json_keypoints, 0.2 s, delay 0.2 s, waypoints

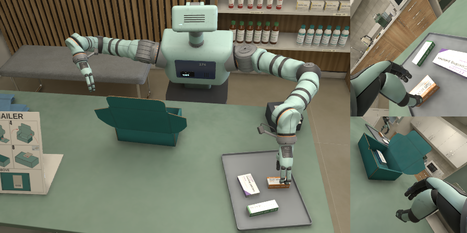R 356 -434 132, 22 13 -97, 84 48 25, 35, tips 13 15 104, 18 63 105, 4 63 105. L 689 348 63, 0 0 -100, -99 -17 0, 44, tips 13 -11 105, 18 -68 105, 3 -68 106. Base. Camera 1428 129 967, -73 -14 -67, -15 99 -4
{"right": {"points": [330.1, -448.6, 247.8, 333.2, -446.8, 124.8, 379.6, -420.4, 138.7], "thumb": [12.7, 15.3, 104.3], "index": [17.7, 62.8, 105.5], "middle": [3.9, 63.4, 105.3]}, "left": {"points": [689.6, 347.1, 183.3, 657.7, 342.2, 63.4, 720.8, 353.0, 63.2], "thumb": [12.7, -11.1, 104.7], "index": [17.8, -67.6, 105.3], "middle": [3.2, -68.0, 105.7]}, "base": [0.0, 0.0, 0.000]}

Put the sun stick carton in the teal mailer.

{"right": {"points": [330.4, -449.0, 247.4, 333.5, -446.4, 124.3, 380.2, -420.0, 138.6], "thumb": [12.8, 15.1, 104.3], "middle": [3.8, 63.9, 105.2]}, "left": {"points": [690.1, 347.6, 145.9, 656.0, 342.6, 26.0, 723.8, 353.6, 25.9], "thumb": [12.8, -8.5, 104.7], "index": [17.8, -70.3, 105.3], "middle": [3.2, -70.9, 105.7]}, "base": [-0.1, 0.5, 0.000]}
